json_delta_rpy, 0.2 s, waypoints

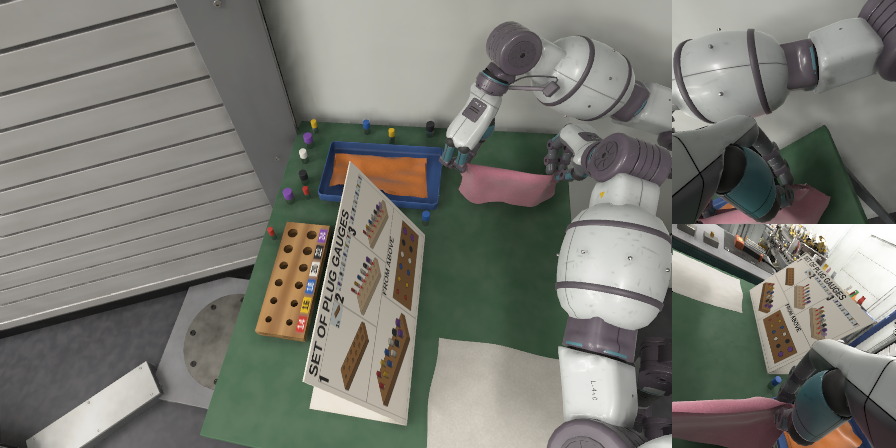R 629 -266 134, 6 -4 -100, 51 86 -1, 0, tips 22 51 151, 30 69 154, 6 65 153. L 431 -279 133, 18 -9 -98, -33 93 -15, 0, tips 22 -50 152, 30 -68 154, 6 -66 153. Base. Camera 596 404 945, 27 -47 -84, -94 -30 -14

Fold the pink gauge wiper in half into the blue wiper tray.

{"right": {"position": {"x": 6.5, "y": 12.6, "z": 20.0}, "rotation": {"roll": 1.0, "pitch": 0.4, "yaw": 2.8}, "thumb": {"thumb_x": 1.2, "thumb_y": 13.1, "thumb_z": -5.0}, "index": {"index_x": -0.5, "index_y": -10.8, "index_z": -4.0}, "middle": {"middle_x": 0.1, "middle_y": -1.2, "middle_z": -0.4}}, "left": {"position": {"x": 6.5, "y": 12.6, "z": 20.0}, "rotation": {"roll": -2.1, "pitch": -2.2, "yaw": -1.0}, "thumb": {"thumb_x": 1.0, "thumb_y": -12.9, "thumb_z": -4.6}, "index": {"index_x": -0.4, "index_y": 10.2, "index_z": -3.8}, "middle": {"middle_x": -0.6, "middle_y": 1.8, "middle_z": -0.5}}, "base": {"forward": -0.1, "left": -0.1, "turn_left": 0.0}}
